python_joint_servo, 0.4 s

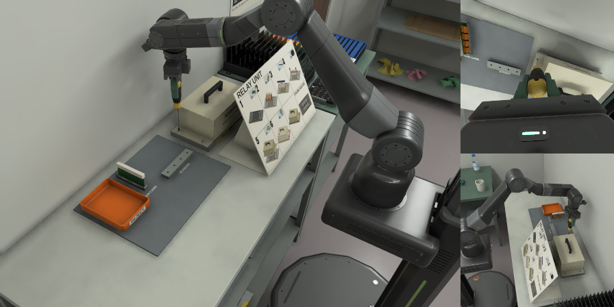R joints -7 57 48 0 75 -15, 734 22 195, 0 0 -100, 38 -92 0, 31. Torso joints 527. Base. Camera 74 901 934, 34 -66 -68, -87 -50 5
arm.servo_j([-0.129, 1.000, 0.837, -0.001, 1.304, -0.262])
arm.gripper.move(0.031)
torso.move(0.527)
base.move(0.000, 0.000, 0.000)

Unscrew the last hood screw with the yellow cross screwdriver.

arm.servo_j([-0.131, 0.999, 0.842, -0.003, 1.300, -1.126])
arm.gripper.move(0.022)
